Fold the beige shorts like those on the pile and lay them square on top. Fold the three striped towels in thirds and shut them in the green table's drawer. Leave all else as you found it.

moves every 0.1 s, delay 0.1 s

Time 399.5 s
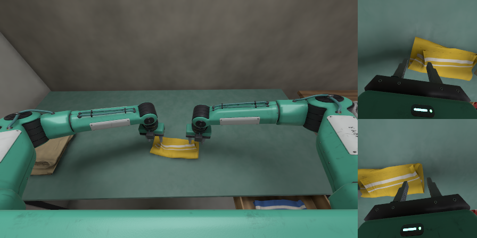C550 R522662346499600504600501492054e609579323 L469662350502600503600498492053e384589314 E500550

R498514495504503502500 L501513498504504497500
R498514496504503502500 L501514500504503498500
R500515498 L501515500
R501515498 L500515499
R500514499 L500514499
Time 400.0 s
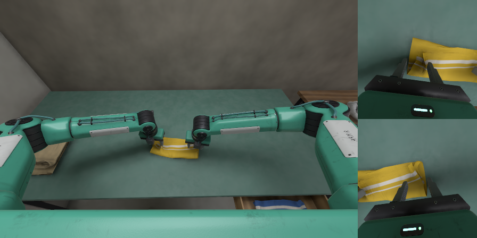C550 R521670344496599511599505487054e609584321 L469670350506599509599495486056e382593312 E500550

R499513498 L500513499
R500510498 L500510499e502502500
R501506499 L500507499e501500501
R501503500
hold
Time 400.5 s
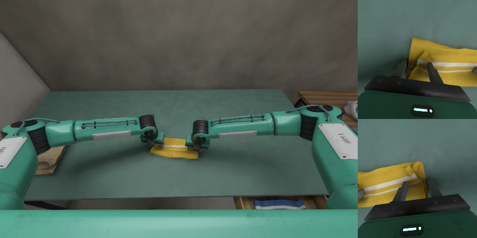C550 R521675343496599511599506487054e608587321 L469675350506599509599495486056e383595311 E500550

L500503500500500499500
hold
hold
R499503500500500500493 L501503500500500500492
R498503500500500500485 L503503499500500499484
